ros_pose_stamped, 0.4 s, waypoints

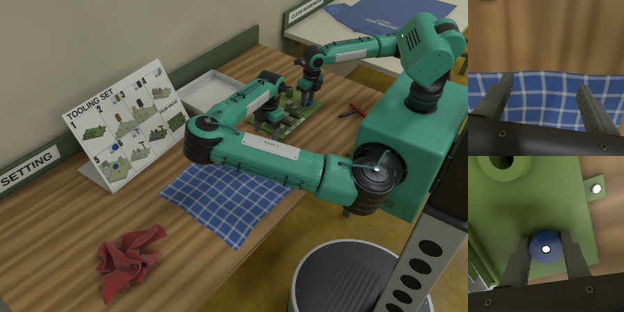R 514 -326 26, 1 0 -100, -20 -98 0, 35. L 486 34 112, 1 0 -100, -97 23 -1, 73. Base. Camera -62 946 1023, 43 -58 -69, -80 -60 -1
right_pose: {position: {x: 0.5138, y: -0.3258, z: 0.0256}, orientation: {x: 0.995, y: -0.102, z: 0.004, w: 0.001}}
right_gripper: {position: 0.0348}
left_pose: {position: {x: 0.4865, y: 0.0340, z: 0.1116}, orientation: {x: -0.619, y: 0.785, z: -0.005, w: 0.003}}
left_gripper: {position: 0.0735}
base: {forward: 0.0000, left: 0.0000, turn_left: 0.000}

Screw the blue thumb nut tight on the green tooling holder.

right_pose: {position: {x: 0.5119, y: -0.3264, z: 0.0264}, orientation: {x: 0.872, y: -0.489, z: -0.001, w: -0.001}}
right_gripper: {position: 0.0251}
left_pose: {position: {x: 0.4861, y: 0.0339, z: 0.1119}, orientation: {x: -0.619, y: 0.785, z: -0.005, w: 0.004}}
base: {forward: 0.0000, left: 0.0001, turn_left: 0.000}
